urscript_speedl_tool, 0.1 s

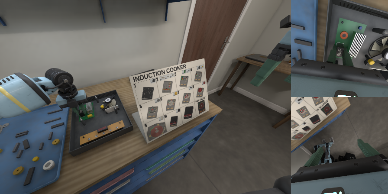R 380 147 249, 0 100 0, 99 0 13, 110. L -349 406 348, -1 100 0, 89 1 45, 19. Base. Camera 1302, 0 65 76, 100 0 0

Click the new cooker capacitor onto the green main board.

speedl(in_tool([0.000, 0.000, 0.000, 0.00, 0.00, 0.00]), a=5) # right
rq_move(0) # right
speedl(in_tool([-0.005, -0.002, -0.001, 0.00, 0.00, 0.00]), a=5) # left
rq_move(176) # left
set_base([0.000, 0.000, 0.00])
